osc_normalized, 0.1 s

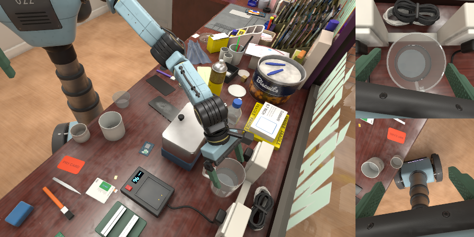R 394 -54 364, 0 0 -100, 0 -100 0, 110. L 643 526 116, 46 28 -84, 52 -85 0, 110. Camera 851 289 677, -60 18 -78, 23 97 5

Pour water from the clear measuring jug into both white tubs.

[0.000, 0.000, 0.000, 0.000, 0.000, 0.000, -1.00, 0.007, 0.004, -0.014, 0.000, 0.000, 0.000, -1.00]
